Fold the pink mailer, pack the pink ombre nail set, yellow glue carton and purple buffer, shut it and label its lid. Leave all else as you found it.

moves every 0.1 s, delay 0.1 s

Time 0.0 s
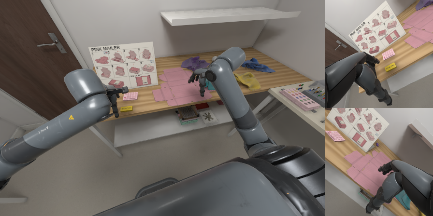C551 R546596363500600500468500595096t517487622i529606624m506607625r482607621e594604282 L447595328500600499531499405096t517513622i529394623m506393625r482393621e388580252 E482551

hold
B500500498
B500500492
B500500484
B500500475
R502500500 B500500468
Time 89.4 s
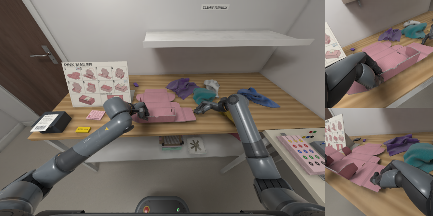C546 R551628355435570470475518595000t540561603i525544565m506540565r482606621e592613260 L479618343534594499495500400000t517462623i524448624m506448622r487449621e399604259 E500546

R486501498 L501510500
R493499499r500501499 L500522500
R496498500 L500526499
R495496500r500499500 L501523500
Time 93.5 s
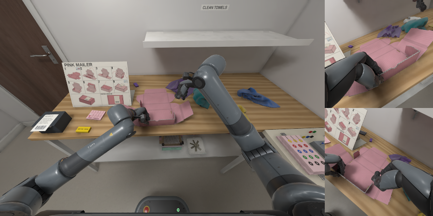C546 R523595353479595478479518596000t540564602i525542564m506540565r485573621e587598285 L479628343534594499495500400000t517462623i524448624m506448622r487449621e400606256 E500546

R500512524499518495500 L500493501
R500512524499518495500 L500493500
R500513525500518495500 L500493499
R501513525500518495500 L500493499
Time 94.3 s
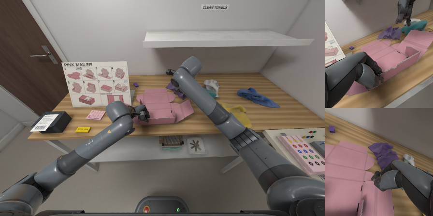C546 R523605374482597484532521592000t540564602i525542564m506540565r485572621e576593294 L479623343534594499495500400000t517462623i524448624m506448623r487449621e400605258 E500546

R500513524499518496500 L500493500
R500516523499518497500 L500493500
R501520522498518498500 L500493499
R503526518497517500500 L500493499
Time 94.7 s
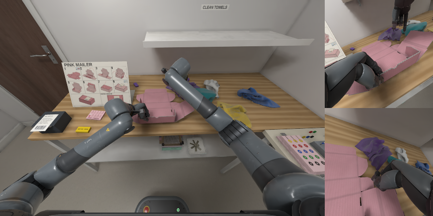C546 R524612385484598487558520579000t540564602i525542564m506540565r485572621e566588300 L479620343534594499495500400000t517462623i524448624m506448623r487449621e399604259 E500546

R504531514496516503500 L500493500
R503533509497512503500 L501493500
R500532505499507502500 L501494500
R499530502 L500495500
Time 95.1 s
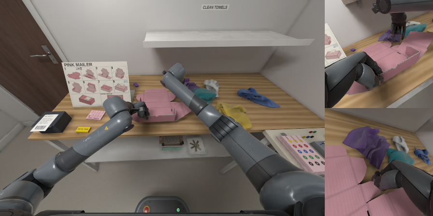C546 R525624391479597486574525563000t540564602i525542564m506540565r485572621e558586302 L479617343534594499495500400000t517462623i524448624m506448623r487449621e399604260 E500546

R499526501 L500496500
R499516500500500500500 L500497499
hold
hold
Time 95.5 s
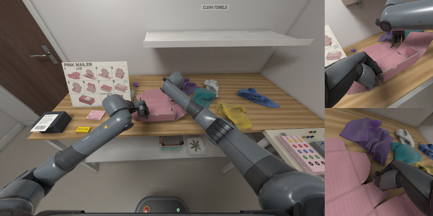C546 R524635392478597486575526561000t540564602i525542564m506540565r485572621e555588301 L479616343534594499495500400000t517462623i524448624m506448623r487449621e399603261 E500546

L500500500
hold
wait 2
R500499499
hold
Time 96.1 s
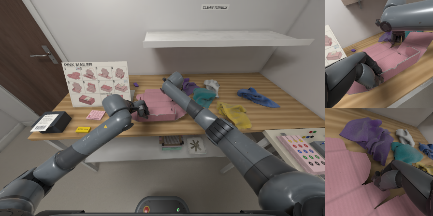C546 R524635392478597486575526561000t540564602i525542564m506540565r485572621e555588301 L479616343534594499495500400000t517462623i524448624m506448623r487449621e399603261 E500546

hold
hold
R499502500 L500492500
R498504500 L500486500e497493506
R493503499 L500488499
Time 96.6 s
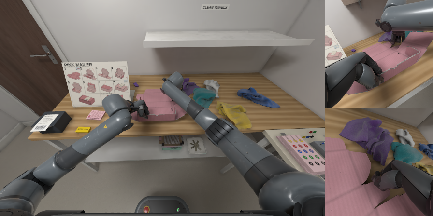C546 R524635392478597486575526561000t540564602i525542564m506540565r485572621e555588301 L479614343534594499495500400000t517462623i524448624m506448623r487449621e399603261 E500546

R488501499
R485500498
R486500498 L500502500
R492500499 L500511500
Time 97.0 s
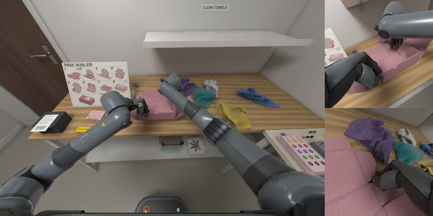C546 R520636392478597486575526561000t540564602i525542564m506540565r485572621e552587301 L479612343534594499495500400000t517462623i524448624m506448623r487449621e399602262 E500546

R496499500 L501522500
R497499500 L501529500
R497499500r500497499 L500529500
R498499500r500496499 L500528500
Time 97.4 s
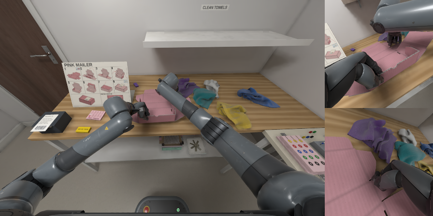C546 R517636391478597486575526561000t540564602i525542564m506540565r485574621e550587301 L479620343534594498495500400000t517462623i524448624m506449622r487450621e399604259 E500546

R497497500r500495499 L500523500
R493489499 L500513500
R487481498501498500500
R482481496504494500500r500500501
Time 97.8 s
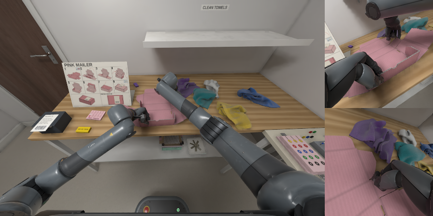C546 R515634391478597486575526561000t540564602i525542564m506540565r485570620e549586301 L479628343534594499495501400000t517462623i524448624m506449622r487450621e400606256 E500546

R480486494507489499500r500502501e511508497 L500504500
R479492493509486499500r500503501e519508497
R477496492510485500500r500502500e519509496
R478502491509484501500r500500499e513515491
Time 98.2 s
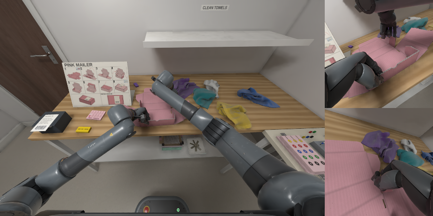C546 R507627389480598493565519573000t540564602i525542564m506540565r485573622e553588301 L479628343534594499495501400000t517462623i524448624m506449622r487450621e400606256 E500546

R480506491509484501500r500499498e510518488
R482511492509484502500r500497498
R485514492509484503500r500494498
R490515494508486503500r501493499
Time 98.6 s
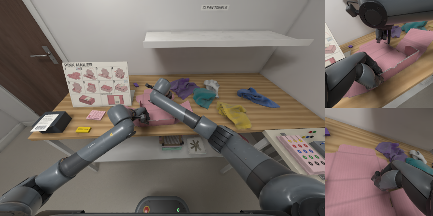C546 R498629385480598502545508589000t540564602i525542564m506540565r485574620e559595297 L479628343534594499495501400000t517462623i524448624m506449622r487450621e400606256 E500546

R494514495507488502500r501494501
R497509497504493502500r500496501
R499504499r500499502
Rr500505502
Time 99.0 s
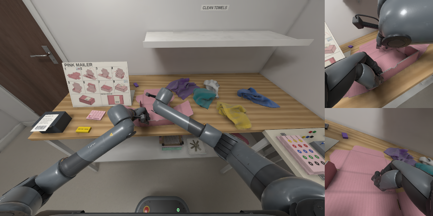C546 R495634383476597507529500596000t540564602i525542565m506540565r486567620e564600292 L479628343534594499495501400000t517462623i524448624m506449622r487450621e400606256 E500546

Rr499510502
R501499500500500500500r499509501
R502486498500497500500r499507500
R503472496500493499500r500505498
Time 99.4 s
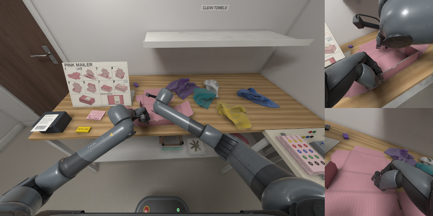C546 R495634383475597508529500596000t540564602i525542565m506540565r485574622e564600292 L479628343534594499495501400000t517462623i524448624m506449622r487450621e400606256 E500546

R505468496499488497500r500502498
R507471497499484495500r500497499
R507476498499482494500r500495500
R507482499500482495500e516486506
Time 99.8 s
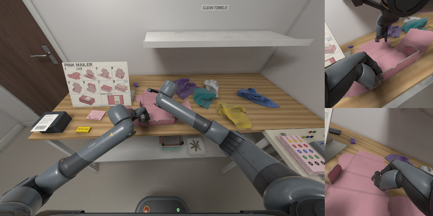C546 R497622381479598503513499599000t540564602i525542565m506540565r485577620e570596294 L479628343534594499495501400000t517462623i524448624m506449622r487450621e400606256 E500546

R507488501502482495500
R507494502503482496500
R506498503503482496500
R505499504504482496500
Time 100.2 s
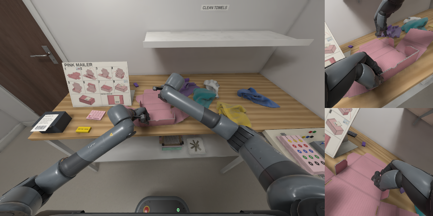C546 R500616381486599501486497599000t540564602i525542565m506540565r485573620e576591296 L479628343534594499495501400000t517462623i524448624m506449622r487450621e400606256 E500546

R506500504504482497500
R506500503503482497500
R506499503504482497500
R506499503504482496500
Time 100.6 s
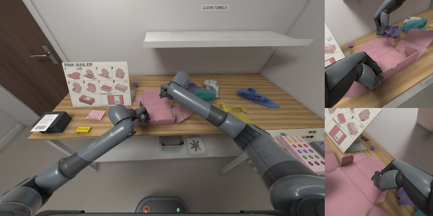C546 R503616382490599503459493591000t540564602i525542565m506540565r485573620e580589296 L479628343534594499495501400000t517462623i524448624m506449622r487450621e400606256 E500546

R506500503504482496500
R507500503504482496500
R506499503504482497500
R506499503503482497500
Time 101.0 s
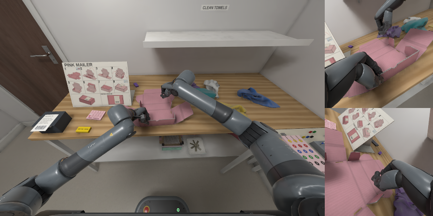C546 R506616383495600508436491576000t540564602i525542565m506540565r485573620e584585296 L479628343534594499495501400000t517462623i524448624m506449622r487450621e400606256 E500546

R506500503503482496500
R506500503504482496500
R507499503504482496500
R507499503504482497500
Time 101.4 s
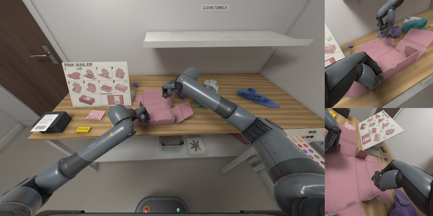C546 R508615384497599512417491555000t540564602i525542565m506540565r485573620e585582298 L479628343534594499495501400000t517462623i524448624m506449622r487450621e400606256 E500546

R506499503504482497500
R506500503504482496500
R506500503503482496500
R506500503503482496500
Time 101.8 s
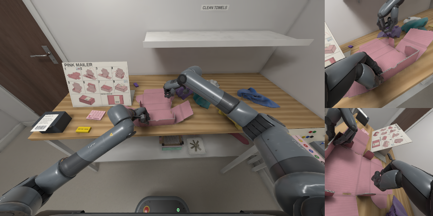C546 R511615386498598518405493531000t540564602i525542565m506540565r485573620e585578299 L479628343534594499495501400000t517462623i524448624m506449622r487450621e400606256 E500546

R506500503504482496500
R506500503504483496500
R506499503503484497500
R505500502503486497500
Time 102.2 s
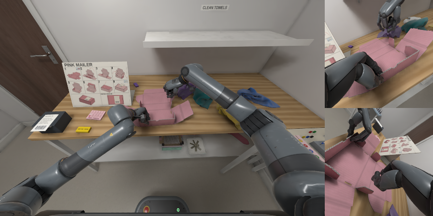C546 R514614387498597523400497504000t540564602i525542565m506540565r485573620e582576302 L479628343534594499495501400000t517462623i524448624m506449622r487450621e400606256 E500546

R503500501502492498500
hold
hold
hold
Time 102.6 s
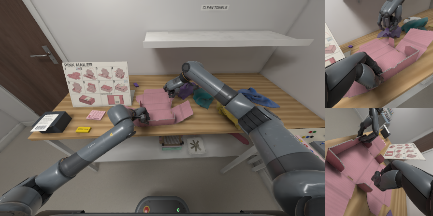C546 R515614387498597526400500491000t540564602i525542565m506540565r485573620e581574303 L479628343534594499495501400000t517462623i524448624m506449622r487450621e400606256 E500546

hold
hold
R500501501
hold
R500501501
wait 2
Rt500499501i500498504
Rt500488510i499496526m500501501r500494498
Rt494462522i500514552m500502505r502480487
Rt484444521i503552556m500501506r502469467
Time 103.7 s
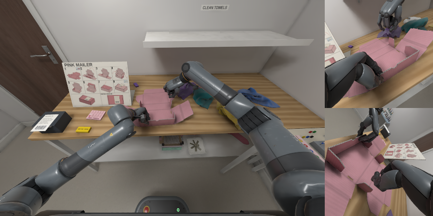C546 R515614388498597526400500491000t540560605i524539571m506540565r485571620e580574303 L479628343534594499495501400000t517462623i524448624m506449622r487450621e400606256 E500546

Rt478439509i505566534m500502508r501476457
Rt484458499i504550507r500488465
Rt490477496i502522497m500502504r500498479
hold
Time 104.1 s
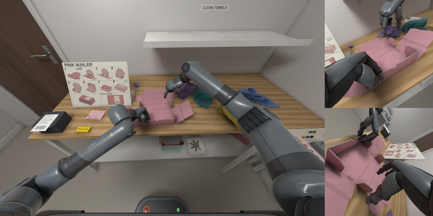C546 R515614388498597526400500491058t521496624i528598626m506542573r487540576e580574303 L479628343534594499495501400000t517462623i524448624m506449622r487450621e400606256 E500546

Rr500500495
hold
Rt500505501i500495501
Rt500510502i499489501
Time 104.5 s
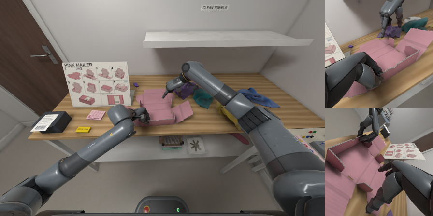C546 R515614388498597526400500491070t517487622i529605624m506544575r487540567e580574303 L479628343534594499495501400000t517462623i524448624m506449622r487450621e400606256 E500546

Rt500515502i499488501
Rt500514501i499489500
Rt500511500i499489500
Rt500510500i499489500
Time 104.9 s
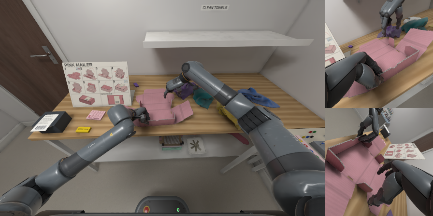C546 R515614388498597526400500491047t517503624i527590625m506544575r487540566e580574303 L479628343534594499495501400000t517462623i524448624m506449622r487450621e400606256 E500546

Rt500511500i499489500
Rt500510500i499489500
Rt500509500i499488500
Rt500507500i500494500
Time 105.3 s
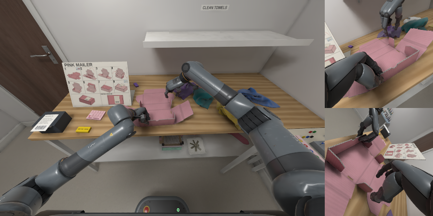C546 R515614388498597526400500491028t517515624i526576625m506544575r487540566e580574303 L479628343534594499495501400000t517462623i524448624m506449622r487450621e400606256 E500546

Rt500507500i500495500
Rt500503499i499492498m500500499
Ri500498500m500501500
Rt500501500i500501500m500501500
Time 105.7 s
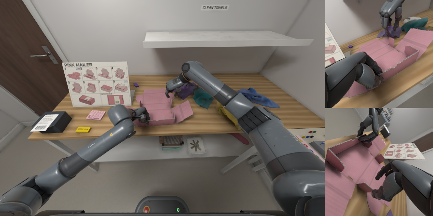C546 R515614388498597526400500491016t517522624i525566624m506544575r487540566e580574303 L479628343534594499495501400000t517462623i524448624m506449622r487450621e400606256 E500546

R500505501m500500501
R499511503500499500500 L500505500
R499512503m500499500 L500506500
R499507502500499500500
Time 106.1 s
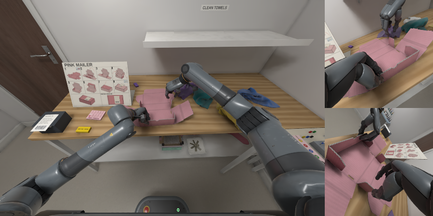C546 R515617388498597526400500490017t517523624i526569625m506544576r487540566e580575303 L479628343534594499495501400000t517462623i524448624m506449622r487450621e400606256 E500546

hold
hold
hold
R500512501
R500523501
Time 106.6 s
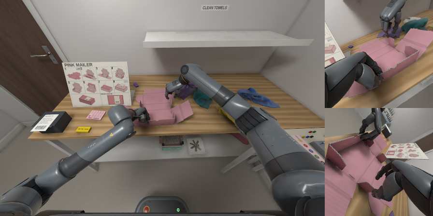C546 R515618388497597526401500489017t517523624i526569625m506543575r487540566e579575303 L479628343534594499495501400000t517462623i524448624m506449622r487450621e400606256 E500546

R500528501e497507498
R500524501
R500515500
hold
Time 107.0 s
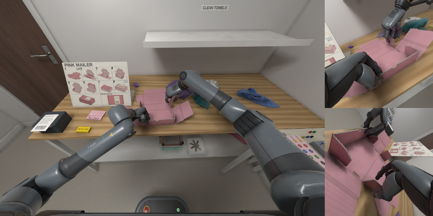C546 R515628388497597526401500490017t517523624i526569625m506543575r487540566e577578302 L479628343534594499495501400000t517462623i524448624m506449622r487450621e400606256 E500546

hold
Lt503480492i499516492
Rt500504500i500497500
Rt500506500i500495500
Rt500506500
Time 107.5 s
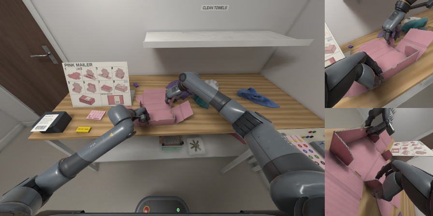C546 R515629388497597526401500490016t517524624i525569625m506543575r487540566e577579302 L479628343534594499495501400000t517462623i524448624m506449622r487450621e400606256 E500546

Rt500505500i500495500
Rt500505500i500495500
Rt500505500i500495500
Rt500505500i500495500
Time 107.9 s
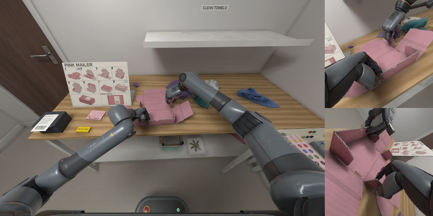C546 R515629388497597526401500490006t517531624i525562625m506543575r487540566e577579302 L479628343534594499495501400000t517462623i524448624m506449622r487450621e400606256 E500546

Rt500505500i500495500
Rt499505500i499494500
Rt499505500i499494500
R501501500t500506500i500494500
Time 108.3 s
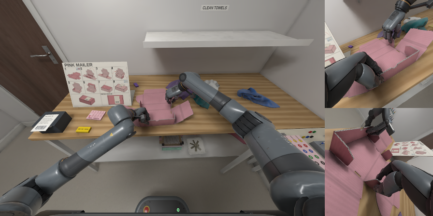C546 R515629388497597526401500490000t517537624i524556625m506543575r487540566e577579302 L479628343534594499495501400000t517462623i524448624m506449622r487450621e400606256 E500546

R501499494506500502500t501507498i499493497m500500499
R501498488512500503500t503519492i499481490m500500497r500501498
R502500482515500503500t505531484i498472482r500500497
R502502480515500504500t505534482i497471480m500500497r500500497
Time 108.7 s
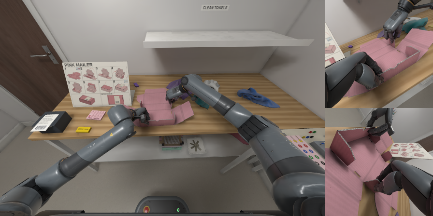C546 R515629386495594534401499490000t516538624i524552625m506543574r487540566e584582298 L479628343534594499495501400000t518462623i524448624m506449622r487450621e400606256 E500546

R501505481515500504500t505533483i497468480m500500497r500500497
R500505485513500504500t506530485m500500497r500500497
R499504490507500502500m500500497r500500497
R497503495502499501500m500500497r500500497 L499506500
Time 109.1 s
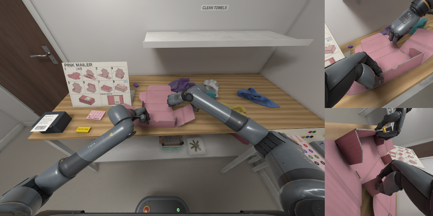C546 R516629379491583555401495491000t515541623i524554625m506544570r487540562e596589287 L479628343534594499495501400000t517462623i524449624m506449622r487449621e400606256 E500546

hold
R497503498t507531484m500500497r500501497
hold
hold
Rm500501498r500501499
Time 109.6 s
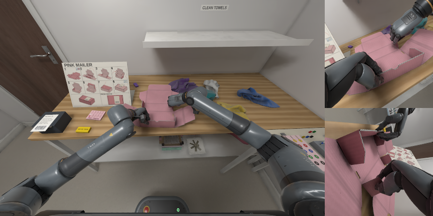C546 R516629379491582557401495491000t515541623i524553625m506544565r487541557e597590285 L479628343534594499495501400000t517462623i524449624m506449622r487449621e399606256 E500546

R499504496501500500500
R504504494504504501500
R507505490507507502500 Lt502480492i499514493r500503499
R508506488510507502500
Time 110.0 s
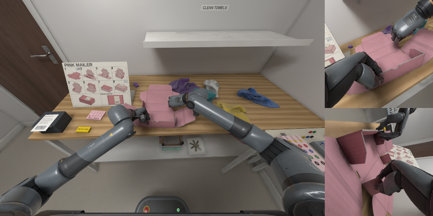C546 R517629377493579561400494496000t515541623i524553625m506545564r487542557e598591283 L479628343534594499495501400000t517462623i524449624m506448622r487449621e400606256 E500546

R506507487511505501500 L500506501
R503508485511503501500
R501508487507501501500 Lt503479492i499512494
R500508493502500500500
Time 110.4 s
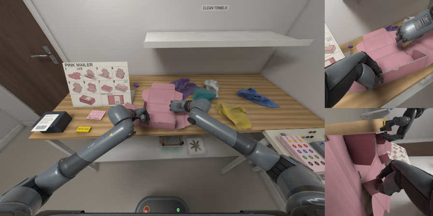C546 R519629372495567574400491502000t514541623i524553625m506545564r487542557e602599272 L479628343534594499495501400000t516463623i524450623m506449622r487448622e400606256 E500546

hold
hold
Rt509530485i497467480r500501500
R500508501495499499500
R500507504490499498500
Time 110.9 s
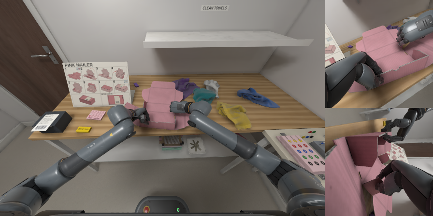C546 R519629372495566575400491502000t514541623i524553625m506545564r487542557e602601269 L479628343534594499494501400000t516463623i524450623m506449622r487448622e400606256 E500546

R501506506485499498500
R501505507482499498500
R500505508480498497500 Li499511495r500505498
R500504509480498497500
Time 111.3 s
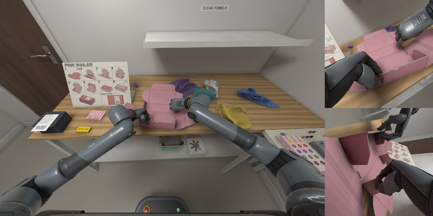C546 R519629374497577563400493503000t515541623i524553625m506545564r486543557e602594277 L479628343534594499494501400000t516463623i524450623m506449622r487448622e400606256 E500546

R500503509481498498500
R500502509483498498500
R498502510486497498500
R495501511491496498500
